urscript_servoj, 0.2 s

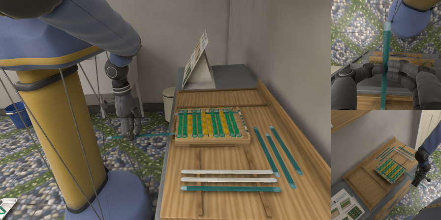R joints 84 38 -125 139 -65 -35 81, 402 -183 34, 6 1 -100, -24 97 0, 5, tips 0 -15 159, 15 13 160, -15 13 160. Torso joints 835. Base. Camera 797 -789 499, -34 82 -46, 94 34 -9
servoj([1.4678, 0.6667, -2.1899, 2.4182, -1.1383, -0.6125, 1.4085])
rq_move(246)
set_thumb([0.000, -0.015, 0.159])
set_index([0.015, 0.013, 0.160])
set_middle([-0.015, 0.013, 0.160])
set_torso([0.835])
set_base([0.000, 0.000, 0.0000])

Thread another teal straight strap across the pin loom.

servoj([1.4616, 0.6656, -2.1868, 2.4048, -1.1324, -0.6188, 1.3958])
rq_move(255)
set_thumb([0.000, -0.013, 0.157])
set_index([0.015, 0.010, 0.159])
set_middle([-0.015, 0.010, 0.159])
set_base([0.000, 0.000, -0.0006])
